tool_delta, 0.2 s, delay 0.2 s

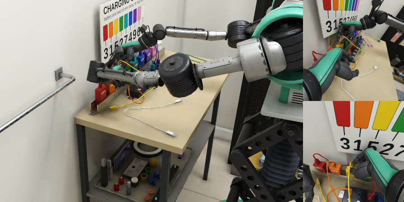R -112 632 1371, -34 82 -46, -85 -6 52, 0, tips 16 37 124, 16 58 125, 6 45 63, -10 42 56, -22 42 51. L -42 630 1228, 74 64 22, 28 0 -96, 15, tips 15 -26 124, 15 -68 125, 6 -43 74, -10 -40 66, -21 -39 59. Base. Camera 744, 2 50 87, 100 -4 0

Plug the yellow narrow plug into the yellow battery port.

R495499507501499501500t505538479i508464478m500500500r500500500l500500500 L499499500500500500501t500500500i499500500m500500499r500500500l501500499 B500500500
